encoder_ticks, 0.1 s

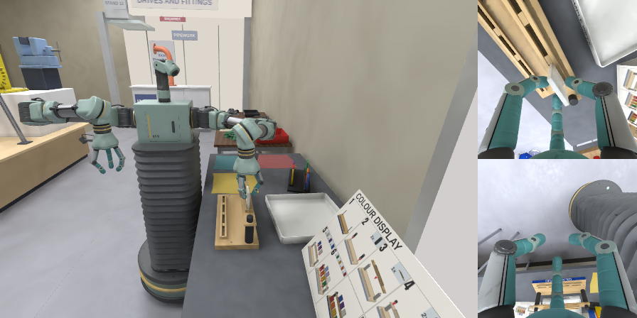R joints 104 39 -87 121 -112 115 83, 401 -150 229, 0 1 -100, -79 61 0, 44, tips 0 -30 146, 26 15 147, -26 15 146. L joints 88 54 -77 85 -141 130 74, 530 395 177, -1 5 -100, -1 100 5, 30, tips 0 23 147, 20 -11 147, -19 -11 146. Torso joints 338. Base. Camera 1294 307 617, -93 7 -37, 7 100 1
3237,2493,1055,3428,768,3353,2992,44,0,-30,146,26,15,147,-26,15,146,3055,2663,1167,3015,443,3524,2889,30,0,23,147,20,-11,147,-19,-11,146,338,0,0,2048

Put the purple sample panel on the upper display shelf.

3237,2493,1055,3428,768,3353,2992,44,0,-30,146,25,15,147,-27,16,146,3083,2662,1156,3010,443,3546,2873,34,0,25,147,22,-12,147,-22,-12,147,338,0,0,2048
